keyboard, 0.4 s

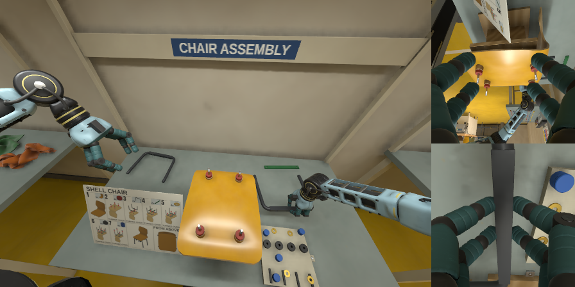R 379 703 279, 1 100 0, -2 0 -100, 11, tips 19 -13 130, 19 14 130, -19 15 131, -19 -13 131. L -277 328 277, 44 89 -11, 24 0 97, 55, tips 19 36 131, 19 -35 131, -19 -35 131, -19 36 131. Base. Camera 1498, 0 70 72, 100 0 0

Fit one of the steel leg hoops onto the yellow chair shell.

R> r9 w1 x11
